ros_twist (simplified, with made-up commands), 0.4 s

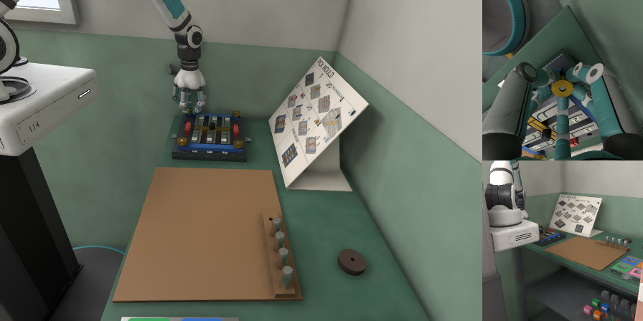R 363 435 58, -1 0 -100, 100 9 -1, 25, tips 0 -21 147, 20 -6 147, 12 17 146, -12 17 146, -20 -7 146. Base. Camera 601 -517 502, -3 83 -56, 99 9 8

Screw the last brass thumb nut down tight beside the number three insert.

twist: {linear: {x: 0.000, y: 0.000, z: 0.000}, angular: {x: 0.00, y: 0.00, z: 0.94}}
gripper: {position: 0.030}
thumb: {thumb_x: 0.000, thumb_y: -0.010, thumb_z: 0.001}
index: {index_x: 0.011, index_y: -0.003, index_z: 0.001}
middle: {middle_x: 0.008, middle_y: 0.009, middle_z: 0.001}
ring: {ring_x: -0.007, ring_y: 0.010, ring_z: 0.000}
little: {little_x: -0.009, little_y: -0.004, little_z: 0.001}
cmd_vel: {linear: {x: 0.000, y: 0.000}, angular: {z: 0.000}}
